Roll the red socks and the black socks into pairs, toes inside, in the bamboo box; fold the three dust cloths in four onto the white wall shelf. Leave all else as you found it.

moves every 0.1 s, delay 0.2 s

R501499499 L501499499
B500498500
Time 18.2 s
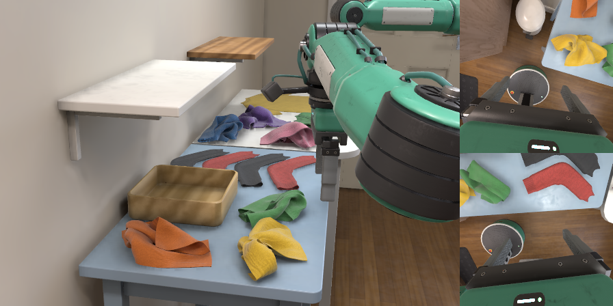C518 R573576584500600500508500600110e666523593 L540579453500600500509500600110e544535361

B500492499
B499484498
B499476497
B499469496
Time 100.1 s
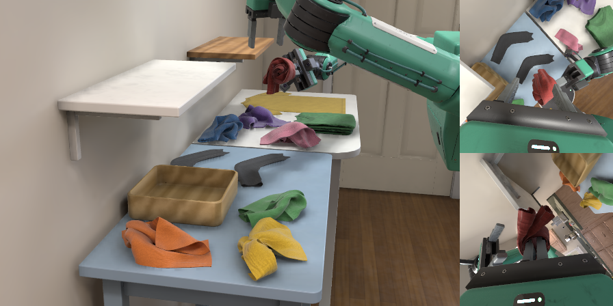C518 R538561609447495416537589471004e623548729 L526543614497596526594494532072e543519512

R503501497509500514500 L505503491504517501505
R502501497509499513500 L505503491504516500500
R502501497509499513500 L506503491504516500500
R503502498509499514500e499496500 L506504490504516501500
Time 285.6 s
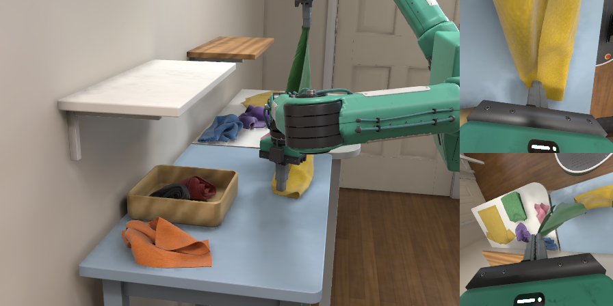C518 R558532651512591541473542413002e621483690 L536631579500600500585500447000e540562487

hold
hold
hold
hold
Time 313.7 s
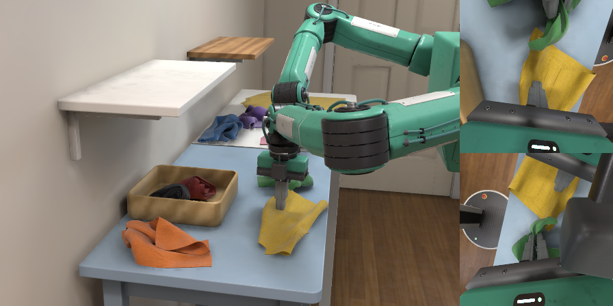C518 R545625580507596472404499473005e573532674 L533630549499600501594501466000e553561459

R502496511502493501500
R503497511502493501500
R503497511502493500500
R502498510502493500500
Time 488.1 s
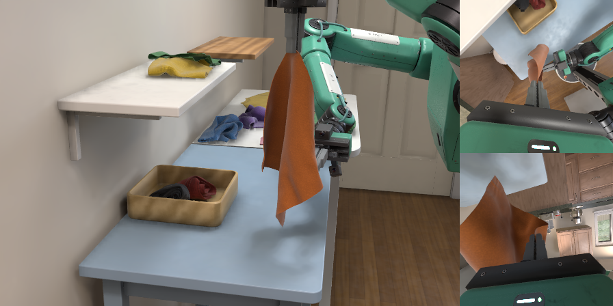C518 R545593508464521409593500463002e564541642 L532534513500600500584500555001e585511443

R504494508503500499500 L503494499500495499500
R505492510504500498500 L504493499499494499500
R507491512505499498500 L504493499499493500500
R508490514507499498500 L504492498499491500500
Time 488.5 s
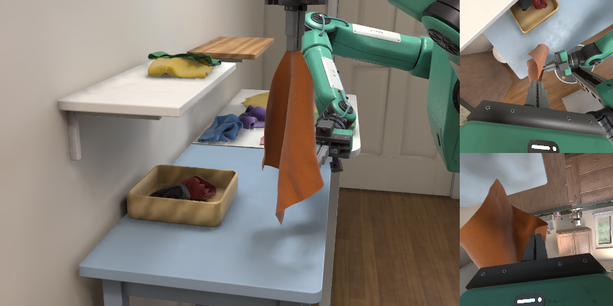C518 R546591510464524410593500463002e566534643 L533532512501600500581499559001e585510444

R508489516508499497500 L504492497499489499500
R508488517508499497500 L505492497499488499500
R509487518508498497500 L505492497499487499500
R509486520509498496500 L505493497499486499500e504494501
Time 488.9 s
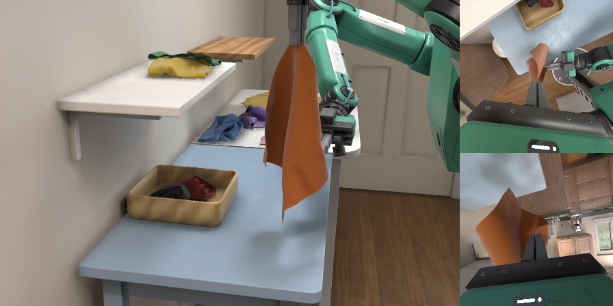C518 R548587517466535412593500464002e571518645 L534529511502600499571500570001e586509444

R509486521510498496500 L505494496499486499500
R509485521511499496500 L506495496499485499500
R510485521512498496500 L506497496499484498500
R509485521512498496500 L506498495499483498500
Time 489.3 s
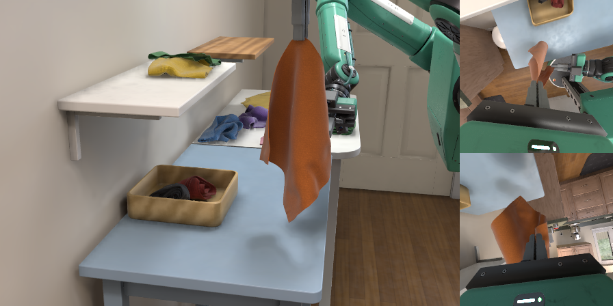C518 R551582525471548417594500466002e581499646 L536527509503600498556500583001e588507444

R509485521512498496500 L506499495499483499500
R509486522513498496500 L506501495499482499500
R509486521513498496500 L506503495499482498500e505500497
R508486520513498496500 L507506495499482497500e506501496
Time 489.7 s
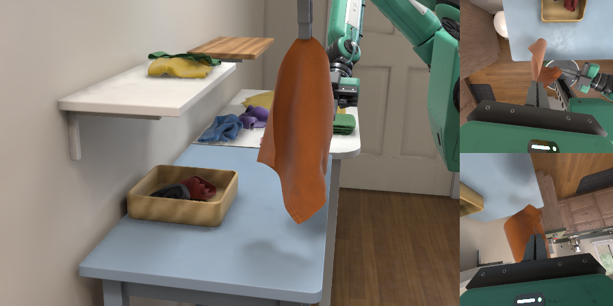C518 R554576534476563427595500469002e597482643 L538527507506600498534500594001e590507442

R507486519513498496500 L507507495500482498500e505503495
R506487519513498496500 L506509495500481498500
R506488517513498496500 L506510495500481498500
R505489515513498496500 L506512495500482498500
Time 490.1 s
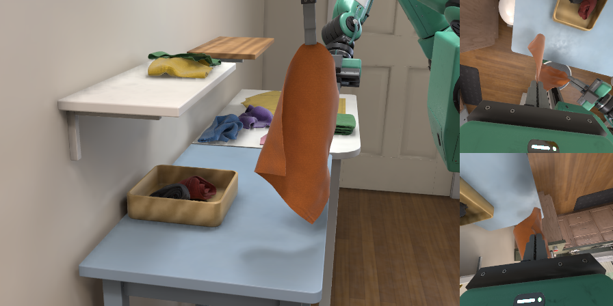C518 R557569544482579442596500471002e611472638 L540530504511599500504500600001e592508440

R505489515513498496500e517492485 L506514495500482498500
R505490513513498497500e510495490 L506515495500482498500e500518490
R505491512513498497500e505498492 L506516496500483498500
R503492510512498497500e501500493 L506517496501484498500
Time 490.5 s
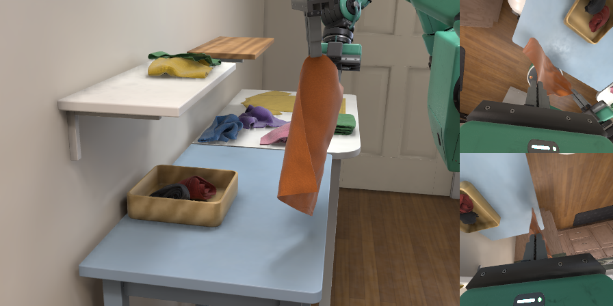C518 R559565549488589455596500474002e619467633 L542536502513599503480500598001e594514436

R502492509512498497500e498502494 L506517496501484499500e503519489
R503493508512499497500e494503494 L506517496501484499500e501523489
R503494506511499497500e492504495 L505518496501485499500
R502495504510498498500e490505495 L505518496501486498500
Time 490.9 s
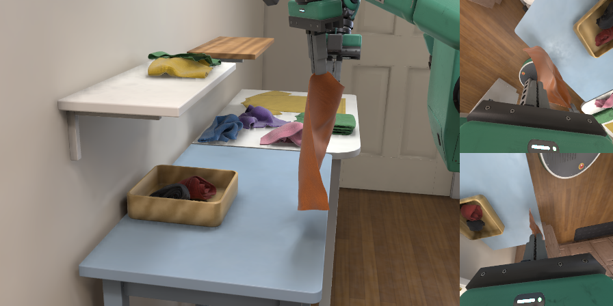C518 R559562553493596472597500476002e619467631 L544543500514599508457499590001e595522431

R501496504509498498500e489506495 L505517497500487498500
R502497503508499498500e490506494 L504515497500488499500
R501497502508499498500 L504515497501489500500
R501497501507499498500e491506492 L504514497501490500500
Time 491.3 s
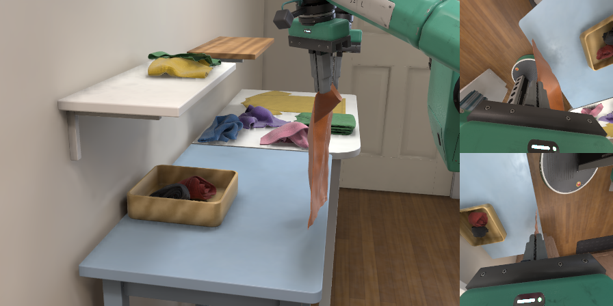C518 R560560555497599488598500478002e616469629 L545552498515598512438500579001e597528428

R502498500506499499500e490506495 L504512498501491499500
R501499501505500499500 L503510499500493499500e501513496
R500499501504500499500e491506497 L503508500500495500500e500514497
Re490506501 L503505500500496500500
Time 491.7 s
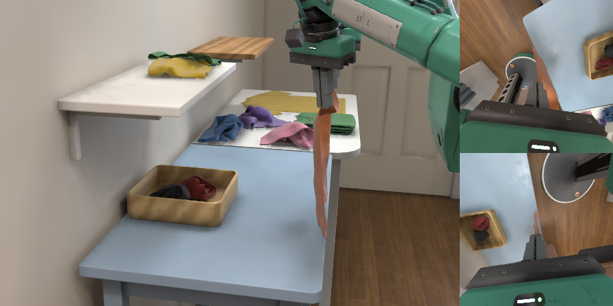C518 R559560555499600497598500479002e613471626 L546558496514598515428500570001e599534425

R501499501502499500500e491505502 L502503500
L501500500500499500500
R502499501500500500500
L502499501
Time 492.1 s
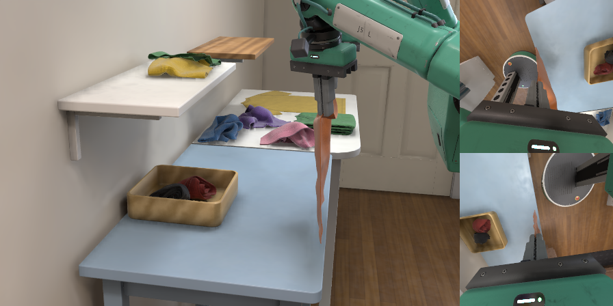C518 R559560555500600500598500480002e611473627 L547560496514598516426500567001e600537425

hold
R501499501 L501499501
hold
hold
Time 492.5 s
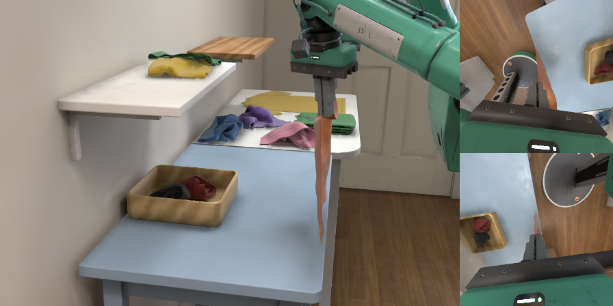C518 R559560555500600500598500479002e611473627 L547560496514598516426500567001e600537424

hold
hold
hold
hold
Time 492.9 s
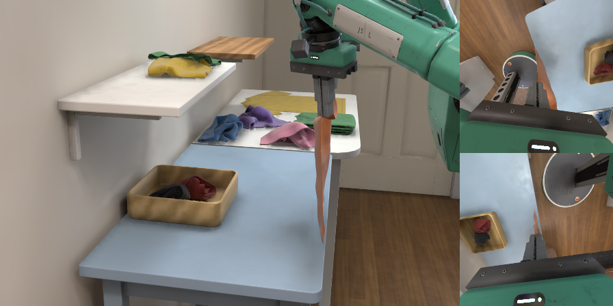C518 R559560555500600500598500479002e611473627 L547560496514598516426500567001e600537425

hold
hold
R501502501500500501500e495503501 L501502501500500501500
R500505502e492505502 L500505500
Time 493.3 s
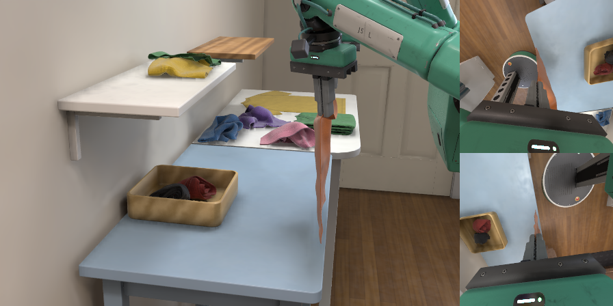C518 R559560555500600500598500479002e611473627 L547560496514598516426500567001e600537425

R499508502500500502500e491506503 L499507500500500502500
R498509503e491506502 L498508501
R498509503501500502500e492505500 L497509501501500502500
R496510503501500502500e494504497 L496510501
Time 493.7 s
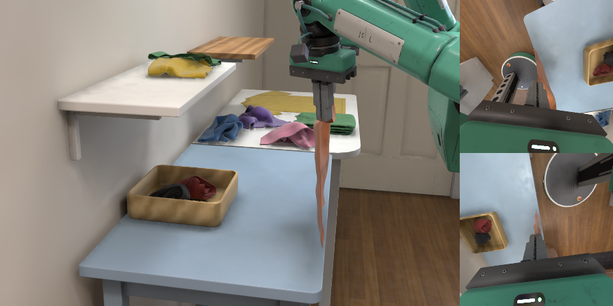C518 R558563555498600500598502479002e608474629 L546564496512598516426498567001e600539424

R494511502501500503500e495504495 L494512502501499503500
R493512503501500504500e492506498 L492512502501499504500
R491513504500500505500e488508502 L490513503501500505500
R488515505500500505500e488508500 L489514503501500505500
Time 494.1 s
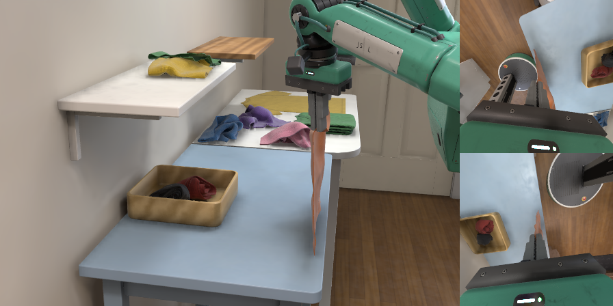C518 R555568556493600502598507480002e606476628 L542569496507598518425494566001e601541423

R485517505501500504500 L486516504500500505500
R484518504501500504500 L484517504500500505500
R482519504501500504500 L482519504501500504500
R480520506501500504500e481516500 L480520505501500504500
